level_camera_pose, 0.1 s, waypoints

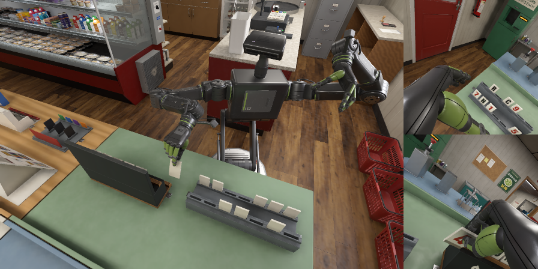R -97 592 439, -22 85 -48, -38 -53 -76, 0, tips 15 38 124, 16 54 125, 7 45 63, -10 42 56, -22 42 51. L 452 388 580, -73 55 -41, -54 -10 83, 96, tips 15 12 123, 21 -106 124, 4 -106 125, -13 -107 122, -28 -104 102. Base. Camera 787, 0 71 70, 100 0 0
R476648360478585452462447424000t500500500i500500500m500500500r500500500l500500500 L613597395427555459446490583096t500500500i500500500m500500500r500500500l500500500 B500500500

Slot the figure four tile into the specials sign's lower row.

R470651363478583448467444424001t501509497i502492497l501499500 B500501500
